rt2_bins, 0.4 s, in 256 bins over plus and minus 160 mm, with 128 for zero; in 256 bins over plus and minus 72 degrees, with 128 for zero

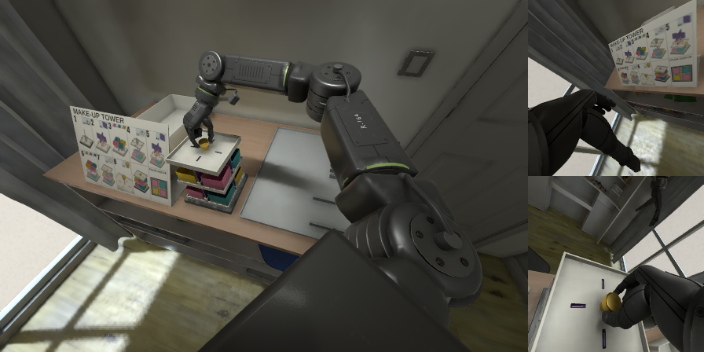R 571 -168 244, 0 -1 -100, -4 100 -1, 17, tips 12 18 104, 12 59 106, 6 36 62, -8 34 55, -18 33 50. L 504 265 305, 0 0 -100, -100 0 0, 81, tips 13 10 103, 18 -89 104, 3 -90 105, -11 -90 102, -24 -88 86. Base. Head -38 49. Camera 116 -47 584, 52 -40 -75, -61 -79 0

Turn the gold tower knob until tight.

0 128 128 128 128 128 53 254 129 142 124 130 116 123 128 128 126 128 128 126 129 128 126 128 128 128 128 128 128 0 128 128 128 128 128 128 128 128 128 128 128 128 128 128 128 128 128 128 128 128
